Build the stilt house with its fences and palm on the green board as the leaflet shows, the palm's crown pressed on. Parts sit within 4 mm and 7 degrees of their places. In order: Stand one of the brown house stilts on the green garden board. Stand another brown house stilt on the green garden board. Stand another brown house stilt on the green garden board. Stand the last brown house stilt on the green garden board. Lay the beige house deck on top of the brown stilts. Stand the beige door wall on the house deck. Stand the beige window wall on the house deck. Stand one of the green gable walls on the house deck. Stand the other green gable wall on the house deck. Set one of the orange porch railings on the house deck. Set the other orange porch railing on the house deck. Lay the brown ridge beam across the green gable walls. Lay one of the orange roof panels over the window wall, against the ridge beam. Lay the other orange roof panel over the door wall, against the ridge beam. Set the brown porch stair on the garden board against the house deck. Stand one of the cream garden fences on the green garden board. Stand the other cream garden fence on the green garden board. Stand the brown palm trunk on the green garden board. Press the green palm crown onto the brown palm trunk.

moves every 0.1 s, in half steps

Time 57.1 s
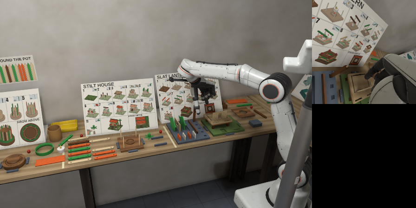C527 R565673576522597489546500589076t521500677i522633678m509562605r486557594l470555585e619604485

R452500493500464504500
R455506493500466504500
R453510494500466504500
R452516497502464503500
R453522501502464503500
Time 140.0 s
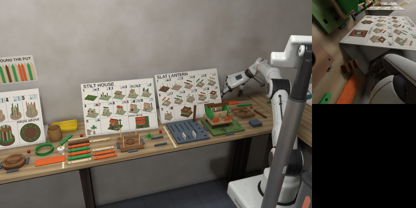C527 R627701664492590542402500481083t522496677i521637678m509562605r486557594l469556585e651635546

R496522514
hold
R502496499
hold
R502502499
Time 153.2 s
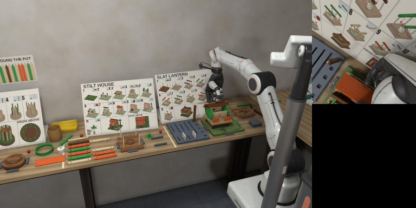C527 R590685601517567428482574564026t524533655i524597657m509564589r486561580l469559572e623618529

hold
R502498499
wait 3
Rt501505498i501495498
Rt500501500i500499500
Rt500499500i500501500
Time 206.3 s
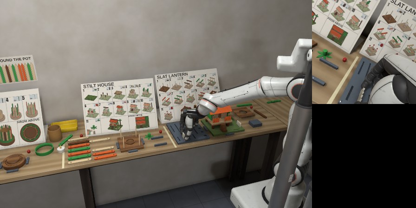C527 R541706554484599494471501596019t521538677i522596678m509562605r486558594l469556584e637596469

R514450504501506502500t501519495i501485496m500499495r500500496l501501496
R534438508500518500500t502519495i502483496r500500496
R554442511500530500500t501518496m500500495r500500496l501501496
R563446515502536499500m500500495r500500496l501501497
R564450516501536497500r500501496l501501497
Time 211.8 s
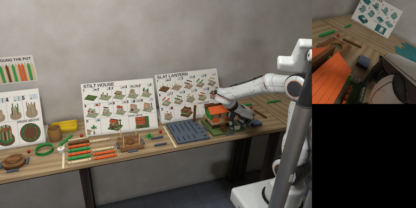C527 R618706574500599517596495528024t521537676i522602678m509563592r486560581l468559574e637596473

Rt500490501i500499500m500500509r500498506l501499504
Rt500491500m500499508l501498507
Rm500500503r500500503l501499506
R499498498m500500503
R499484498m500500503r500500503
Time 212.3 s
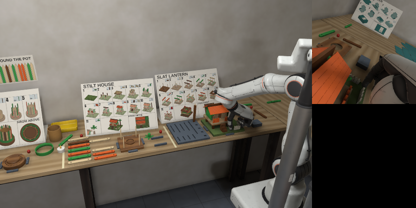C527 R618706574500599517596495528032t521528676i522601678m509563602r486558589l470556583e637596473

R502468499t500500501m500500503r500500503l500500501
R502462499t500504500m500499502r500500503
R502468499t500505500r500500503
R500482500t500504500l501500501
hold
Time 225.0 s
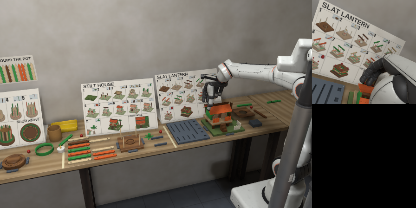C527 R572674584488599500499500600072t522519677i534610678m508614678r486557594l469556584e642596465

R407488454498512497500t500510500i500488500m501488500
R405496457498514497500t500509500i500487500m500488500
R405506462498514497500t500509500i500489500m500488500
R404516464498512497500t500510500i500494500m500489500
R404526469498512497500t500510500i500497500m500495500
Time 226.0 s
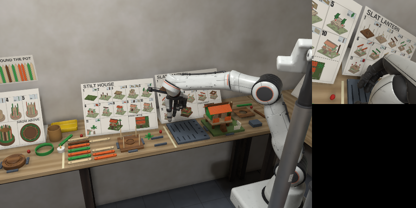C527 R519686567497600501526499597032t522539676i534591678m509593678r486557593l470556584e610604483

R408538476497512499500t500499500i500501500m500501500r500500501l500500501
R408538476499512498500t500500501
R408538476499512498500m500502501
R413538476498512497500
R437538483499508498500
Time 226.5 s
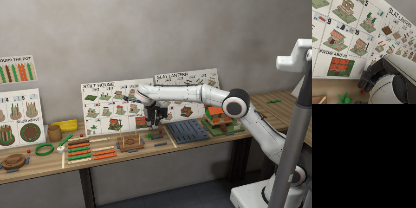C527 R495697561501600500538499593032t522540677i534592678m509593678r486557594l470556585e584623489

R462534489498504501500
R485518497499502503500
hold
hold
hold
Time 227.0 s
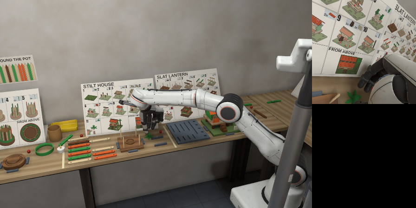C527 R491701560501600500539500592032t522540677i534592678m509593678r486557594l470556585e579629490

R502498499
hold
R502506499t500506500i500495500m500495500
R502522499
R503532498t500506500i500494500m500495500
R503534498t500505500i500495500m500495500
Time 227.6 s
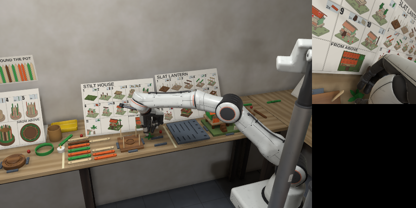C527 R491706560501600500539500592020t522546677i534587678m509588678r486557594l470556585e578629490

R502524499t499505500i500495500m500495500
R502510499t499505500i500494500m500494500
Rt500505500i500494500m500494500
Rt500505500i500494500m500494500
Rt500501499i500494499m500500499
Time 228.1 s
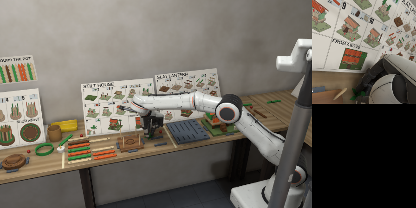C527 R491709560500600500539500592007t521551678i534578679m509581679r486557594l470556585e578629490

Rt500503499i500498500m500497499
Rt501509497i499498499m499495498r500500498l500500498
Rt501514496i498497498m499492497r500500496l501500496
Ri499496498r500500496
Rr500500496l501501496
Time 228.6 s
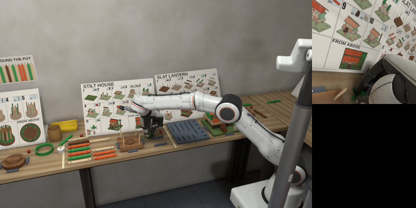C527 R491709560500600500539500592005t521553677i534577678m509581679r486557590l470556581e578629490

Rt501511497r500500496l501501496
R503496498r500500496
Rr500501496l500501497
Rr499501496l500500497
Rr499501496l500501497
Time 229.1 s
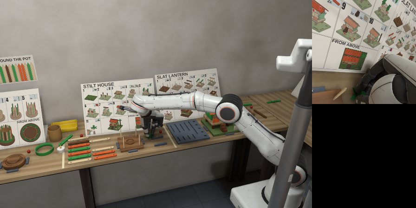C527 R491708560500600500539500592004t522554677i534577678m509581679r486557585l470558576e578629490

hold
R503494498t500511497r500501497l500501497
R503470498
R509442500500498500500r500502498l500501498
R519416505500496500500t500511496i498495498
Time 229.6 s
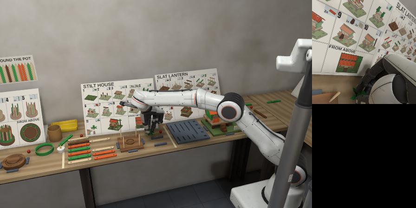C527 R492702560500600500538500592004t522554677i534577678m509581679r486558580l469559573e580627489

R528406509500494500500r499502499
R534398511500492500500r499502499
R536398512500492500500t500512496
R542402513500492500500t501514496i499494498m500492496
R548410516499490498500t501515495m500491496
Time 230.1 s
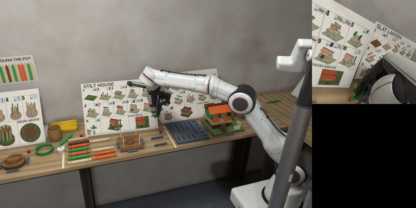C527 R502674564500600500531500595004t521554676i534577678m509581678r486561579l469559572e589618488

R566426523499484498500
R583448529500480500500
R598470535500480500500
R600488535500478500500
R601496537500478500500
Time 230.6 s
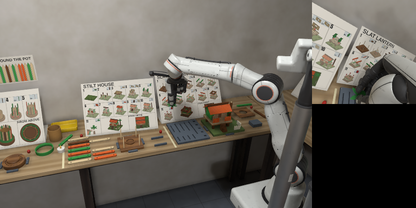C527 R526664573501600499511501599004t522554676i534577678m509581678r486561579l469559572e611604484

R600496535503478501500
R600498535503478501500
R602498534500478500500
R600498535500478500500
R601496537502478499500
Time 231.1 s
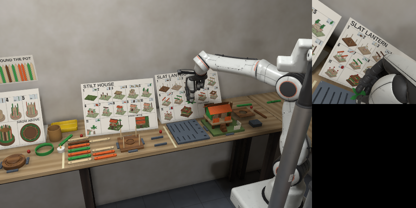C527 R553665583500600499489501599004t522554676i534577678m509581678r486561579l469559572e631598476

R603496536502478499500
R600496535500478500500
R601498537500478500500
R601498537502478499500
R600498535502478499500
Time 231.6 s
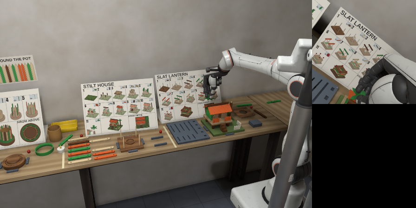C527 R580664593500600499467502595004t522554676i534577678m509581678r486561579l469559572e639596470

R600500535502478499500
R600502535502478499500
R599506536500478500500
R595520534499478498500
R587534531501480497500
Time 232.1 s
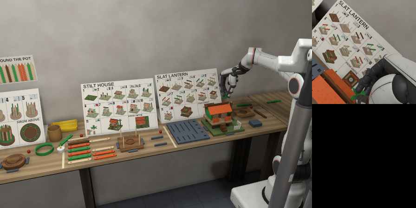C527 R607668602500600499448501585004t522554676i534577678m509581678r486561579l469559572e641596474

R564540524502486499500
R539534512500492500500
R519522505t500514496
R507508501501498497500
R502500499t499512496
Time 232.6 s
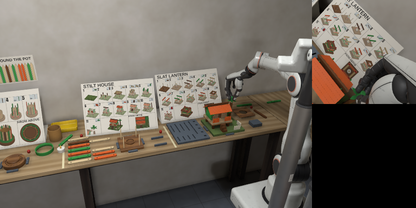C527 R614674605501600499443501582004t521554677i534577678m509581678r486561579l469559572e642597479

Rt499510497i499496499m500493497
hold
hold
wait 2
R499500498
hold
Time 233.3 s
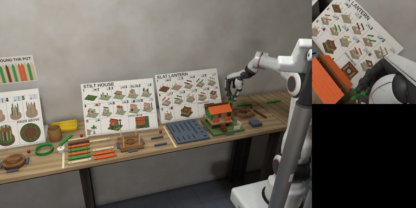C527 R614674605501600499443501582004t521553677i534577678m509581678r486561579l469559572e642597479

hold
hold
R503502498501500506500
R503506498503500510500
R503512498502502508500t500511496m499492496
R501514497t500511497
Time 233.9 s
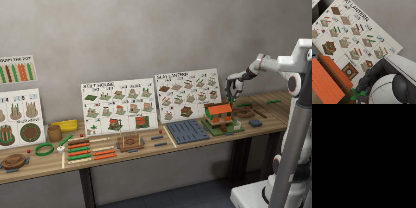C527 R614676605496600500443498582004t521553677i534577678m509581678r486561579l469559572e642597479

R502510499
Rm500493497
hold
hold
R499502498
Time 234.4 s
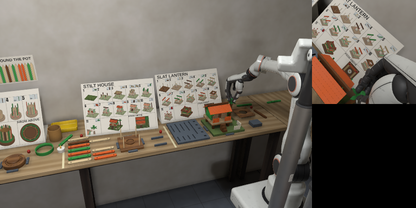C527 R614677605496600500444498583004t521553677i534577678m509581678r486561579l469559572e642597479

R499506498
R501510497
R501512497
R502514499t500513496i498495498m500492497
R500518500t500514495i498494498m500491496
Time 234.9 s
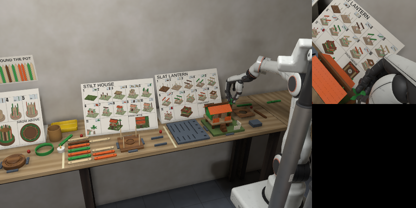C527 R614678605496600501444497582004t521553677i534577678m509580678r486561579l469559572e642597479

R502520499t500515495
R501524497
R501528497t502516495m499492497
R501530497
R502532499
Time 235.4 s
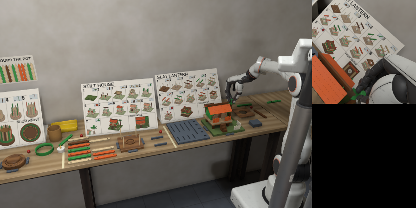C527 R614679605496600501444497583004t521554676i533577678m509580678r486561579l469559572e642597479

hold
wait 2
R499524498
R499516498
R501508497
R502502499
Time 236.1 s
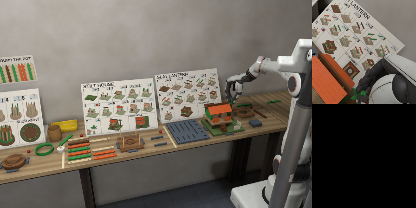C527 R614678605496600500444497582004t521554676i533577678m509580678r486561579l469559572e642597479

R502502499
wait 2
Rt501508498i499497499m500496499
Rt499500500i500499500m500499500
Rt500499500i500501500m500501500
Rt500499500i500502500m500502500
Rt500499500i500503500m500503500
Rt500498500i500503500m500503500
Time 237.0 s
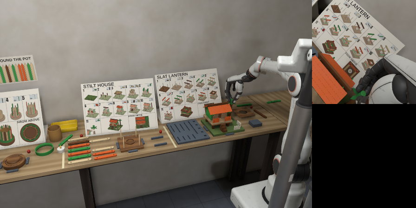C527 R614678605496600500444497582008t521552677i534579678m509583678r486561579l469559572e642597479

Rt500494500i500508500m500506500r500500504l501498504
Rt500493500r500498505l500498504
Rt500493500i500504500m500504500r500497510l501497508
Rl500499505
Rt501497500r500500505l501500504
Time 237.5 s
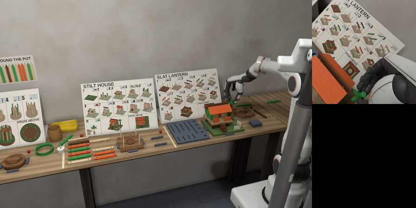C527 R614679605496600500444498582021t521545676i534586678m509588678r486557589l469556580e642597479

R499496498r500500503l501500502
R501482497t501500500i500499500r500499504l501499504
R501460497t500507499i500497499m500497499r500499501l501499502
R506444485t501513497i499494498m500494498r500501496l501501497
R513440465t499500500i500501500m500498500r500500501l500500501
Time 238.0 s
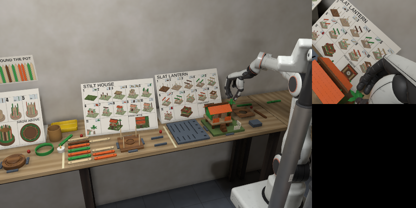C527 R615671604496600500444497582013t522550675i533583677m509586677r486557591l470556582e642597477

R518442446t500498500i500501500r500500502
R520446434t499494502i501504501l500500503
R519454436r500500501l501500501
R517464449
R510478469
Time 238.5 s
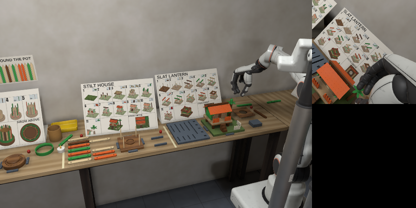C527 R619658589496600501444496583018t521546677i534586678m509586678r486557594l470556584e643596461

R504492486
hold
R502500499
hold
hold
hold
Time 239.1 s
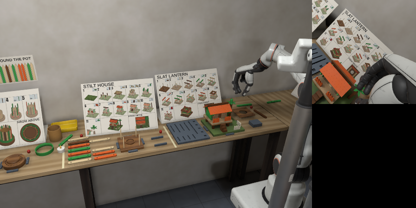C527 R620657587496600500444498583018t521546677i534586678m509586678r486557594l470556584e642596460

R501500502
hold
hold
hold
hold
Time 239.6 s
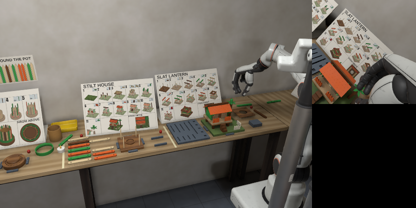C527 R620657588496600500444498583018t521546677i534586678m509586678r486557594l470556584e642596460

hold
hold
hold
hold
hold
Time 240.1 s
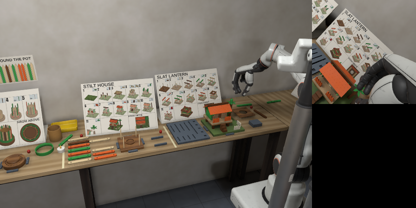C527 R620657588496600500444498583018t521546677i534586678m509586678r486557594l470556584e642596460

done
